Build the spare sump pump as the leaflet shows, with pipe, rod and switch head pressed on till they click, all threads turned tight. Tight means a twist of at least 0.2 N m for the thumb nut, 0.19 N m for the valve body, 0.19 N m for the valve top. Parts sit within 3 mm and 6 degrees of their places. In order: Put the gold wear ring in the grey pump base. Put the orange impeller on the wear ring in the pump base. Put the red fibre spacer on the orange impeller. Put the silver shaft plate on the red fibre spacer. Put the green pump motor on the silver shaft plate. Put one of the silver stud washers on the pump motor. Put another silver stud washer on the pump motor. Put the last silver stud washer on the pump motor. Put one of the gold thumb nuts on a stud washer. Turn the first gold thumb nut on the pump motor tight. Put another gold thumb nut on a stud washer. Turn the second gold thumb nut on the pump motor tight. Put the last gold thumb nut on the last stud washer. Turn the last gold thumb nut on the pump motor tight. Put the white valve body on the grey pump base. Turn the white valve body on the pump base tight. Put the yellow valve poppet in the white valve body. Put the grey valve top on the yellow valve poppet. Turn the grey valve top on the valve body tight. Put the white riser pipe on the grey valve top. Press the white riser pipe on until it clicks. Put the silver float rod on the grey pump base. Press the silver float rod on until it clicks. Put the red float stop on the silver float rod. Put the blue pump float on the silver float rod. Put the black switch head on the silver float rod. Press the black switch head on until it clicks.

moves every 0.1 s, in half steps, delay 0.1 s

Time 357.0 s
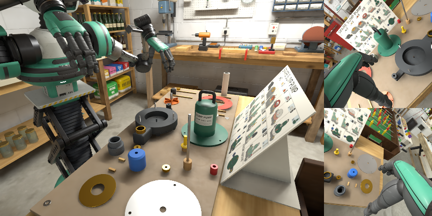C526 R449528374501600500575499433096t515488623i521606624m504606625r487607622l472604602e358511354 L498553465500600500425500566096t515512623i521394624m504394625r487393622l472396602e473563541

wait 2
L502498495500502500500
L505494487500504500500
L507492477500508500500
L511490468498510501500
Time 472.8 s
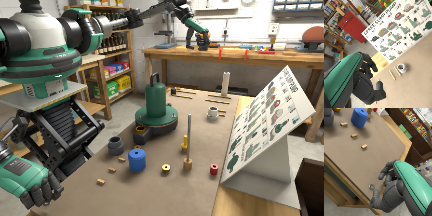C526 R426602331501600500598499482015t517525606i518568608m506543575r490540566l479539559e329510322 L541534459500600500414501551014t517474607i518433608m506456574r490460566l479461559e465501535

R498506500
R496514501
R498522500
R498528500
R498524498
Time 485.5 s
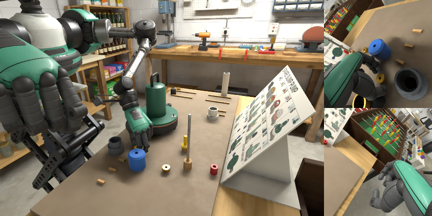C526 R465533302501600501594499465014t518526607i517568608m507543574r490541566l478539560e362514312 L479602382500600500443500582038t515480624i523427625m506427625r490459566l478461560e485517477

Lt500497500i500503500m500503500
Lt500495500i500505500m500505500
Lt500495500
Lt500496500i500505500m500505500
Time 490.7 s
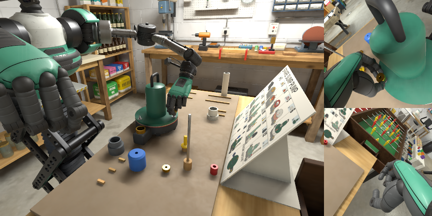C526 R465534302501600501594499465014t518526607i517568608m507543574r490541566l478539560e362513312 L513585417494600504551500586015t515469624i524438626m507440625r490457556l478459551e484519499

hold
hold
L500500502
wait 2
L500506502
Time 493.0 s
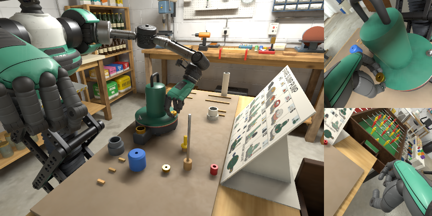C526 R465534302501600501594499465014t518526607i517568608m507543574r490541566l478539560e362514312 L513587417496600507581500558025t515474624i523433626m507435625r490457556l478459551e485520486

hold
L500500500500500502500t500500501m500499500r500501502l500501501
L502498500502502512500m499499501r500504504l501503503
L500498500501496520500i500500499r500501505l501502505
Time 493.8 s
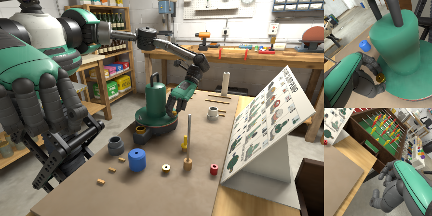C526 R466534302501600501594499465014t518526607i517568608m507543574r490541566l478539560e362513312 L513587417482598502553508584026t515474624i523432625m506433625r490459562l479461556e484522495

L498498502498418498500t500495500i501504500m500505500
L498498500498424498500t500495500i500504500m500505500
L498496500498450500500t500495500i500505500m500505500r500500501e487480550
L498498500498486500500t501500500i500505500m500505500
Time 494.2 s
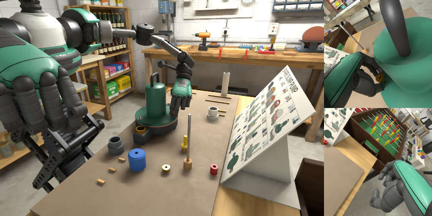C526 R465534302501600501594499465014t518526607i517568608m507543574r490541566l478539560e362513312 L513586417484598492505508600019t514471625i524436625m506437626r490460566l478461559e481518511

L500500498500538500500t501498499i500501500m500501499
L500500498502580500500t502487496i499504498m500505497r500500499l500500499
L500502498502600500500t502476492i498509496m499509495r500500497l501500497e519520384
L497500496500602502500t502479493i498509497m499509496r500500498l501500498
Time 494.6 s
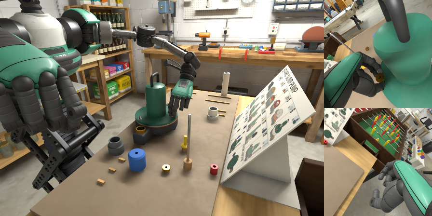C526 R466533302501600501594499465014t518526607i517568608m507543574r490541566l478539560e362513312 L513587417483599501550508586016t515469624i524436625m506439625r490460565l479461558e484522496

R498500500 L495498497500602502500t500495499i500503500m500503500r500500501l500500501
L496498499502588500500t500503501i500500501m501499501
L496498501502518500500t500504500i500499500m501498500e499496470
L499500504502444500500t500504500i500498500m500497500
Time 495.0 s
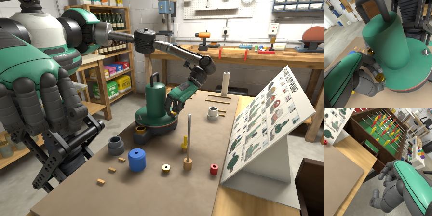C526 R465534301501600501594499465014t518526607i517568608m507543574r490541566l478539560e362513312 L513587416484598509585509551020t515473625i524436626m507438625r490460566l478461559e484524476

L501500508500406498500t500502500i500496500m500496500
L501498508498398498500t500498500i500504500m500503500e495484644
L501498504498396500500i500506500m500505500e485476628
L500498502498404500500m500501500
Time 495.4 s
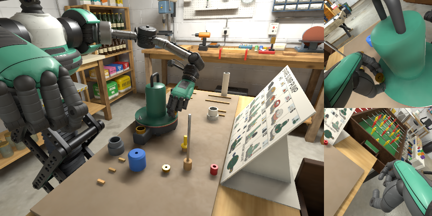C526 R465533302501600500594499465014t518526607i517568608m507543574r490541566l478539560e362513312 L513587417483598498531508595021t515473625i524437626m507437626r490460566l478461559e483520503

L500496502498438500500t500495499i499502499m500502499
L500498500498480500500t502484496i498506497m499506497r500500498l501500498
L502500500500534500500t503474491i498510496m499511495r500500497
L502500498500578500500i498511496l501499497e518518420
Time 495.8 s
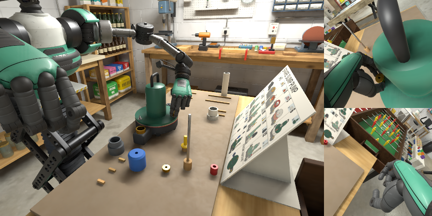C526 R465533302501600501594499465014t518526607i517568608m507543574r490541566l478539560e362513312 L513587417484599495516508598016t515469624i524437625m506438625r490460564l479461558e481520508

L499498496500598500500t503475490i498514495m500512494r500500497
L497498496500602500500t502481493i498512496m500509496
L497498496500602502500t500493498i500504499m500503499r500500501l500501500
L496498499502588502500t499500500i500499500m500499500l500501501
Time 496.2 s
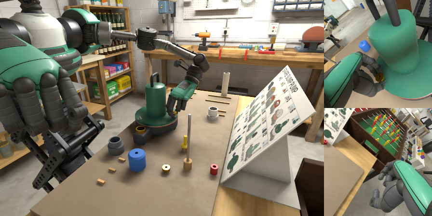C526 R466534302501600501594499465014t518526607i517568608m507543574r490541566l478539560e362514312 L513587417484598506579509561016t515469624i524437625m506438625r490460562l479460556e484524481

L498498500502518500500t500501500i500498500m500498500e498494470
L500498502502444498500t500501500i500497500m500497500l500500501
L501500508500408498500t500500499i500497500m500497500
L499498508498398500500t501499500i500503500m500502501r500500503l500500502e495484642
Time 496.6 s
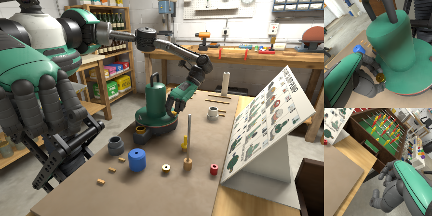C526 R465534302501600501594499465014t518526607i517568608m507543574r490541566l478539560e362514312 L513587417483598504564508576022t515472624i524434625m506436625r490460563l479461557e485523490

L499498504498396500500i500505500m500504500l500500502e483476630
L498498500498402498500t500501500i500503500m500499500
L500498500498436498500t501491498i499504498m500503498r500500499
L500498500498480500500t502479493i498508497m500508496r500500497l501500497
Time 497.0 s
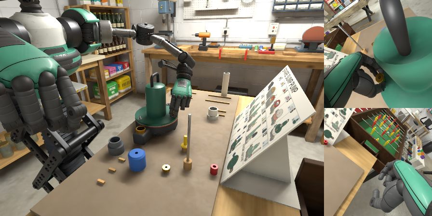C526 R465534302501600501594499465014t518526607i517568608m507543574r490541566l478539560e362513312 L513587417485599493506508600020t515472624i524438625m506436625r490460566l478461559e481518511

L502500500500536500500t503472490i498511496m500512495
L501500496500580500500t501481494i499508497m500508497r500500497e520520418
L499498496500598502500t501481494i499510497m499509497r500500497l501500498
L499498496500604500500t500485495i499508497m499507497r500500498
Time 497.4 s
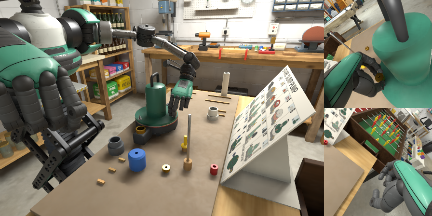C526 R465534302501600500593499465014t518526607i517568608m507543574r490541566l478539560e362514312 L513587417483598501549508587016t516469624i524438625m506437625r490460562l479461556e484522497

L497498496500604500500t500494498i499502499m500503499r500500501l500499500e500510350
L497498496500590502500t500500499i499499500m501500500l500500501
L498498498502520500500t500501500i500498500m501498500
L498500502502444500500t500501500i500498500m500498500
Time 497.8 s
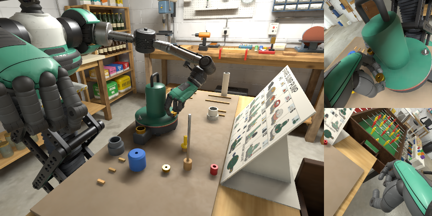C526 R465534301501600501594499465014t518526607i517568608m507543574r490541566l478539560e362513312 L513587417485598509585509551020t517472624i523436625m507437625r491460563l479461556e484524476

L501498506500406500500m500497500e508486636
L501498506498398500500t499501501i500501501m500502501r499500503l500500503
L499498504498398498500i500503501m500504501
L498498502498406498500t499501500i500504500e478476609
